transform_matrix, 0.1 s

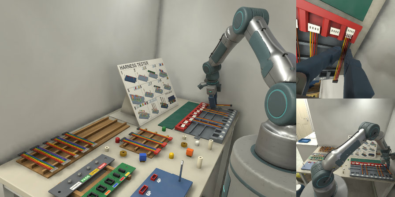R 331 -618 29, -15 -31 -94, 1 -95 32, 13. Base. Camera 165 756 466, 38 -87 -31, -90 -42 8
matrix: 0.989 0.012 -0.148 0.331 -0.036 -0.949 -0.314 -0.618 -0.144 0.316 -0.938 0.029; gripper: 0.013
base: 0.000 0.000 0.000

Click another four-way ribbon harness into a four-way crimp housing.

matrix: 0.995 -0.006 -0.097 0.335 -0.037 -0.946 -0.323 -0.618 -0.090 0.325 -0.941 0.027; gripper: 0.008
